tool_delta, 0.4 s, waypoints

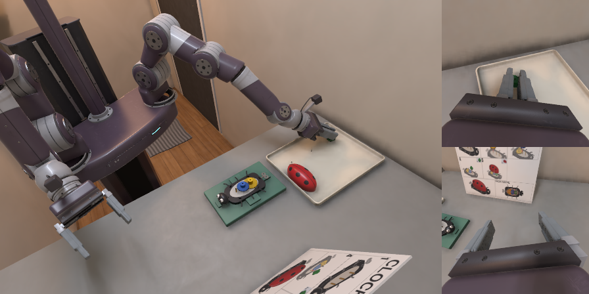R -315 488 261, 66 50 -56, -61 -9 -79, 94. L 312 624 664, 85 53 4, 5 0 -100, 14. Base. Camera 663, -9 69 72, 99 13 0

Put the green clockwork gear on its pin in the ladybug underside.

R500500500 L529500470500500500486 B500500500
